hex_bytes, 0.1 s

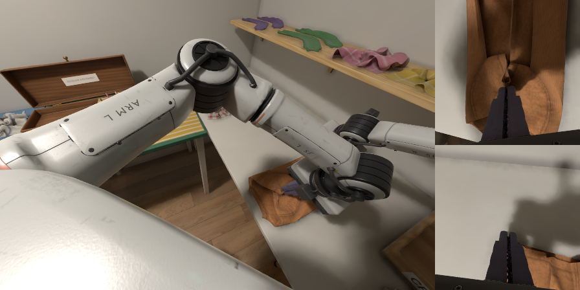R 445 458 383, 36 81 46, 51 24 -82, 3. L 231 459 201, -3 95 32, 53 29 -80, 3. Base. Head 24 49. Camera 1280, 0 76 65, 100 0 0

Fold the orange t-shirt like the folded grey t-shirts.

8037AC8237E8805800FFF8027FB7F77E47F3800FFF800800800800800
